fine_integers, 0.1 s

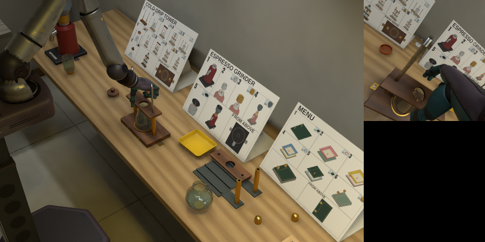R 516 -56 161, 0 3 -100, 100 0 0, 85, tips 15 -3 124, 23 97 125, 6 97 125, -10 40 65, -22 40 57. Base. Camera -268 -1391 1377, 45 61 -65, 81 -59 0
51551,-5648,16127,-22110,-22060,-388,8523,1518,-325,12432,2343,9717,12546,592,9679,12533,-976,3997,6461,-2158,3998,5736,0,0,0

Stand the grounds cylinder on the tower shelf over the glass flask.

51407,-4557,20674,-22015,-22140,-363,8608,1524,-396,12427,2337,9782,12535,587,9757,12524,-971,3968,6582,-2156,3946,5911,5,13,1
